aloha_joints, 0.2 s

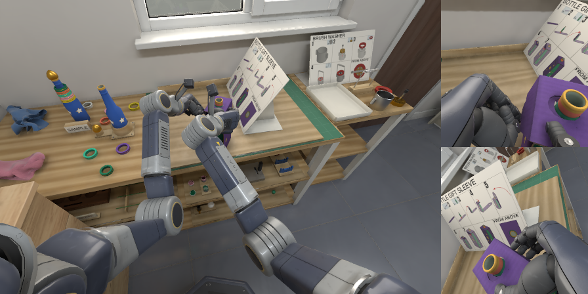R joints -40 46 -3 64 -50 -75 145, 654 77 959, 84 38 -38, 29 -92 -26, 57, tips 18 10 124, 21 82 126, 4 82 125, -12 81 121, -27 79 109. L joints -8 43 20 73 14 -69 21, 687 147 913, 22 -62 -75, -94 -34 0, 0, tips 21 -44 80, 17 -47 124, 6 -44 74, -10 -40 66, -22 -39 60. Torso joints 535. Base. Head 7 49. Camera 111 11 1393, 65 8 -76, 13 -99 0
[-0.132, 0.754, 0.355, 1.270, 0.250, -1.200, 0.365, 0.00, 0.021, -0.044, 0.080, 0.017, -0.047, 0.124, 0.006, -0.044, 0.074, -0.010, -0.040, 0.066, -0.022, -0.039, 0.060, -0.695, 0.804, -0.049, 1.125, -0.873, -1.304, 2.532, 0.59, 0.018, 0.010, 0.124, 0.021, 0.082, 0.126, 0.004, 0.082, 0.125, -0.012, 0.081, 0.121, -0.027, 0.079, 0.109, 0.535, 0.000, 0.000, 0.000, 0.126, 0.856]

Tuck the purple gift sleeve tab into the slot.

[-0.141, 0.726, 0.429, 1.266, 0.359, -1.158, 0.321, 0.00, 0.021, -0.044, 0.080, 0.017, -0.049, 0.124, 0.006, -0.044, 0.074, -0.010, -0.040, 0.067, -0.022, -0.039, 0.060, -0.695, 0.806, -0.050, 1.121, -0.874, -1.303, 2.532, 0.58, 0.015, 0.012, 0.125, 0.021, 0.082, 0.126, 0.004, 0.081, 0.125, -0.012, 0.082, 0.121, -0.027, 0.079, 0.109, 0.535, 0.000, 0.000, 0.000, 0.126, 0.856]
